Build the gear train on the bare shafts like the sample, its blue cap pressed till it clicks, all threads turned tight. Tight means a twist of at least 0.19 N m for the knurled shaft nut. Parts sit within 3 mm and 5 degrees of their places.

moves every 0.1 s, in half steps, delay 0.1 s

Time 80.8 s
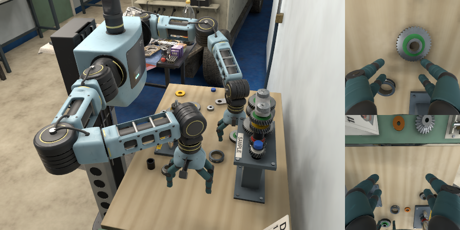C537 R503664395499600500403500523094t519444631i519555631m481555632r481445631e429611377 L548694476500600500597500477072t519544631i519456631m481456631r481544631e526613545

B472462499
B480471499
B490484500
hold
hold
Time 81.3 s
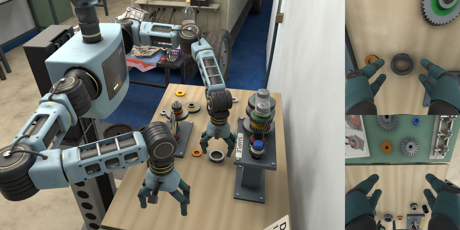C537 R487664379500600500403500523094t519444631i519555631m481555632r481445631e414611363 L532694460500600500597500476072t519544631i519456631m481456631r481544631e511613530

hold
hold
hold
hold
hold
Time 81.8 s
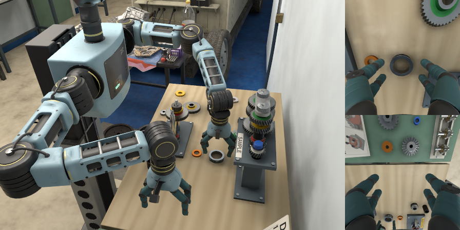C537 R488664380500600500403500523094t519444631i519555631m481555632r481445631e413611363 L533694461500600500597500476072t519544631i519456631m481456631r481544631e512613530

hold
hold
hold
hold
L494516501t500497500i500503500m500503500r500497500
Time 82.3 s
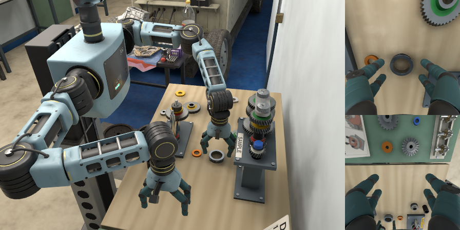C537 R488664380500600500403500523094t519444631i519555631m481555632r481445631e413611363 L533694461500600500597500476072t519544631i519456631m481456631r481544631e512613530

L494532501t500495500i500506500m500505500r500495500
L494540501t500495500m500505500r500495500
L496534502t500495500i500506500m500505500r500495500
L496522502t500495500i500505500m500505500r500495500
Lt500495500i500505500m500505500r500495500
